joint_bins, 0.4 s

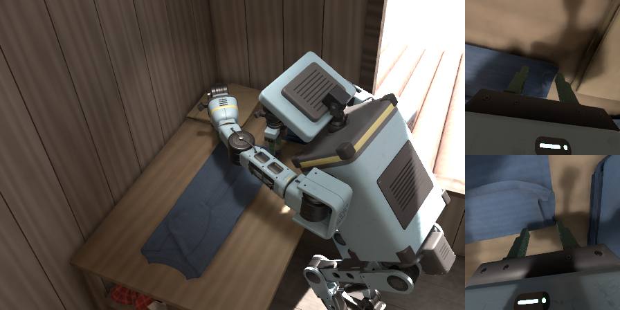R joints 130 19 -81 110 -84 98 -100, 435 -27 50, 1 0 -100, 21 -98 1, 55. L joints 132 -3 -87 39 91 -96 55, 665 22 51, 0 1 -100, 22 -98 -1, 55. Torso joints 252. Base. Camera -450 1218 1402, 50 -55 -67, -79 -61 -8

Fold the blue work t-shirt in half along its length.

128 128 128 131 129 128 131 127 128 124 128 119 127 128 123 127 128 128 128 128
